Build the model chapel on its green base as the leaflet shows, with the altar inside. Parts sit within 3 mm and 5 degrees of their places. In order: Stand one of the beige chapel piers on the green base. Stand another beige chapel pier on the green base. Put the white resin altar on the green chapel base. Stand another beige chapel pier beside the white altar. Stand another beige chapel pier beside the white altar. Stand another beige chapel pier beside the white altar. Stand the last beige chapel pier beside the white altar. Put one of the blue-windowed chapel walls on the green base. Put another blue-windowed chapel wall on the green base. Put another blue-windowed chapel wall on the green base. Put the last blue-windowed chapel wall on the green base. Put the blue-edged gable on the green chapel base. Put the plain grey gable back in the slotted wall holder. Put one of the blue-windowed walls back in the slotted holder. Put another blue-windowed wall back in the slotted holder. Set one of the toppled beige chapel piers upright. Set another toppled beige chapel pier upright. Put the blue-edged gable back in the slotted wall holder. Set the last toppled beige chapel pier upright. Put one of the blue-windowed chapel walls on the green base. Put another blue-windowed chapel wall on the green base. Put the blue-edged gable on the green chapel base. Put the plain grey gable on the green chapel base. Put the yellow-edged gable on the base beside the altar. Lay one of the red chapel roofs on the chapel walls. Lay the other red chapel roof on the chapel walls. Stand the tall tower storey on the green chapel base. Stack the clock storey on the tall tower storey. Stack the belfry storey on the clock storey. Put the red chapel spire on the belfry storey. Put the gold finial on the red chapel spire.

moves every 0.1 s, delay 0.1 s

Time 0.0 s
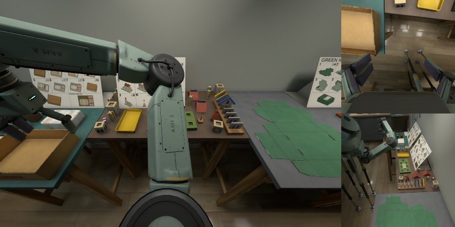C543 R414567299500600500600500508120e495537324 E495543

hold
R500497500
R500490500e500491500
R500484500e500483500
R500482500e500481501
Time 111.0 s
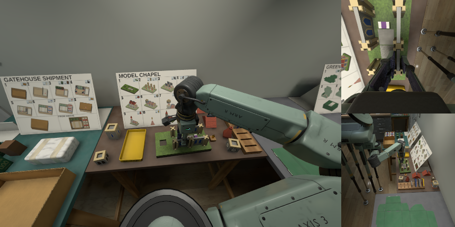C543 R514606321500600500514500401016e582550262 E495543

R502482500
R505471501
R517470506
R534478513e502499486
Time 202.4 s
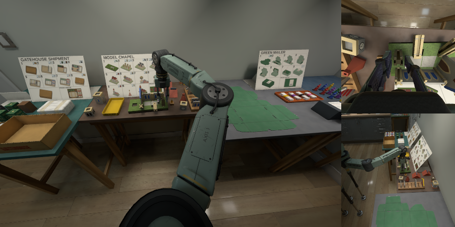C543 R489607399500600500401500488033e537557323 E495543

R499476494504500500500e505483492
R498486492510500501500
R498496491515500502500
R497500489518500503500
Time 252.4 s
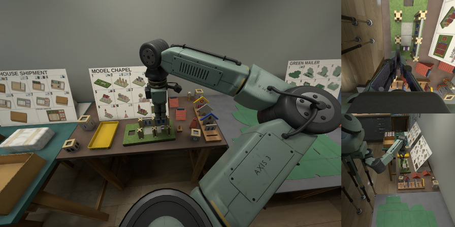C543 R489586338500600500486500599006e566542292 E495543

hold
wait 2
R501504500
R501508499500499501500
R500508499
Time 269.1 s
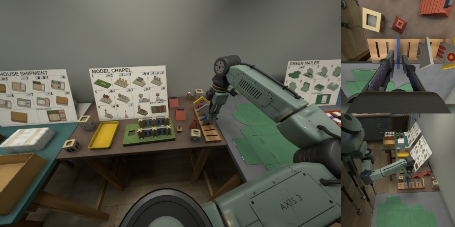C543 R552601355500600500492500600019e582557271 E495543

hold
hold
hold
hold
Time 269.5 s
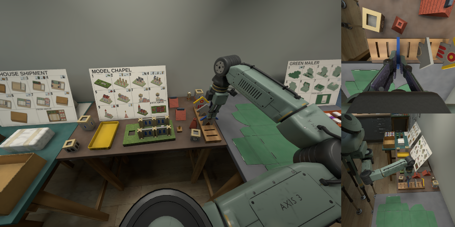C543 R553601355500600500492500600006e582557271 E495543

hold
hold
R500496500
R500491500
R500485500
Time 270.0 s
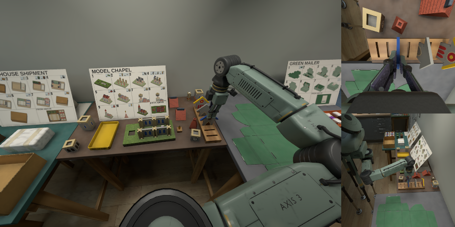C543 R553600355500600500492500600006e582557271 E495543

R500482500
R499474500
R499465500e493482503
R496456499500501500500e490475504
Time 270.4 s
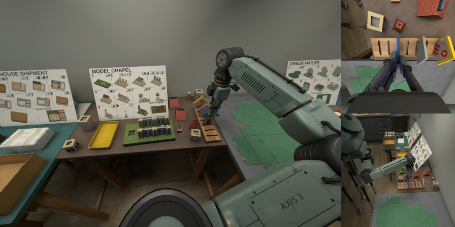C543 R552593355500600500492500600006e581554272 E495543

R490454498500503500500e488474505
R479467497500509500500e489478505
R470483497500515500500e490483505
R464494496499519500500e491485504
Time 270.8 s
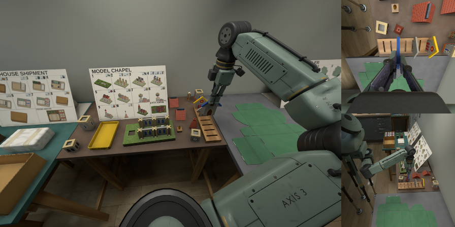C543 R548576354500600501497499600006e577545273 E495543

R461499495500520500500
R460500494500520500500e494497511
R459499494500520501500e494500514
R459499495500520501500e492495513
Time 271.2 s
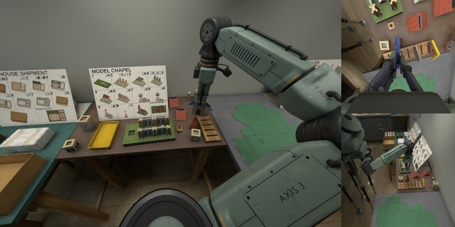C543 R533574352501600500525499597006e573540276 E495543

R460499495500519500500
R460499494500519500500e489495515
R460500494500520501500e489498517
R460500495500519501500e488497517
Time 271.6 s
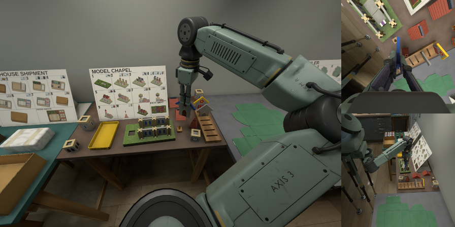C543 R516574350501600500551499586006e569537282 E495543

R460498495500519501500e487498520
R459499494500520500500e485500522
R459500494500520500500e484502524
R459500494500520501500e483501523
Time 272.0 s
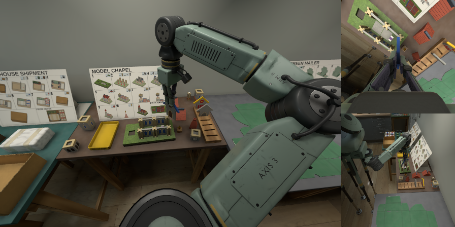C543 R499574348501600500573499568006e564536290 E495543

R460499495500520501500e482502524
R460499495500520500500e479501524
R460499495500519500500e478502524
R460499494500519501500e476501523
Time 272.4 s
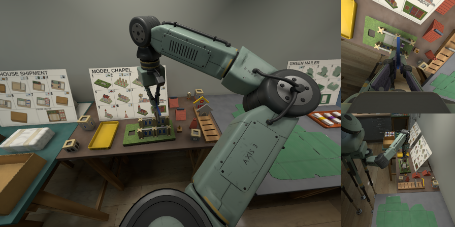C543 R482574346501600500589499545006e556537300 E495543

R462500495500518501500e477504523
R471502496500514500500e481503517
R479504497500511500500e486499509
R488504498500507501500
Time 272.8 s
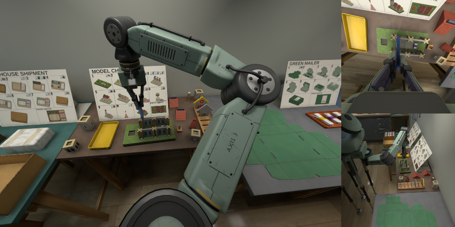C543 R466574343501600500598499521006e546538309 E495543

R493503499500504501500
R497504500500502500500
R498505500
R499504500
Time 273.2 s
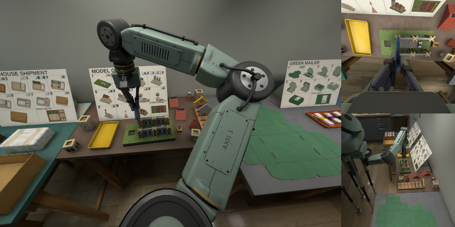C543 R463576343500600500599500514006e544537310 E495543

R499502500
R500501500
R500501500
hold
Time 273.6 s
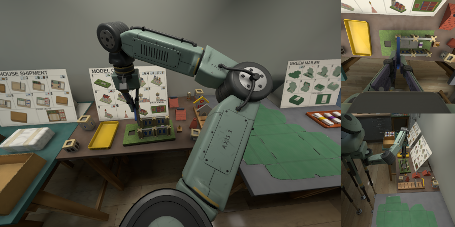C543 R462577343500600500599500514006e544537310 E495543

hold
hold
R500504500
R500508500500500501500
R500511500
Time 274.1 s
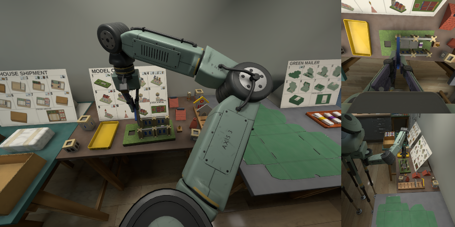C543 R462578343500600500599500514006e544538311 E495543

R500510499
R500508499
R500506500
R500508500
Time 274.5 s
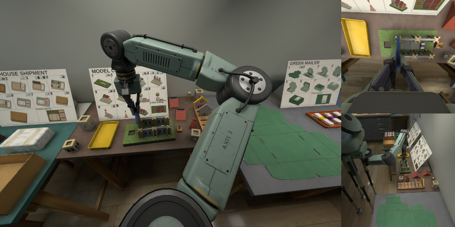C543 R462582343499600500599501514006e545540311 E495543

R500512500
R500517500e503505501
R500520500e504506501
R500520500e504508502
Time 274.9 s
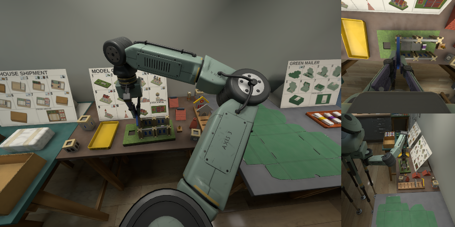C543 R462587343500600500599500514006e546542312 E495543

R500520500e503508502
R500516500
R500512500
hold
